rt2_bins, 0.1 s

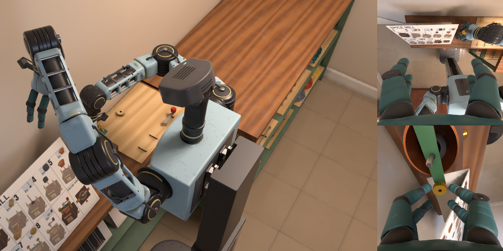R 450 48 173, 6 30 -95, -98 22 0, 31, tips 19 -24 131, 19 24 131, -19 23 131, -19 -23 131. L 376 212 583, 0 0 -100, 0 -100 0, 112, tips 19 66 131, 19 -66 131, -19 -66 131, -19 66 131. Base. Camera -318 835 1572, 27 -59 -76, -85 -51 9

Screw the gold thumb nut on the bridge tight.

0 125 127 128 127 127 171 196 128 132 128 128 124 128 128 124 128 128 131 128 128 128 128 128 128 128 0 128 128 128 128 128 128 128 128 128 128 128 128 128 128 128
